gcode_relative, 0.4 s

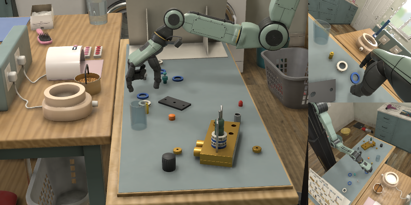R 608 -161 57, 0 1 -100, 100 -9 -1, 47, tips 20 11 149, 19 101 150, 8 52 89, -13 49 79. Base. Camera 1059 1447 808, -26 -86 -44, -95 31 -3

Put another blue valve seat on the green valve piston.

G91 G1 X2.1 Y-8.9 Z-8.9 A0.0 B0.0 C0.0 S46.6
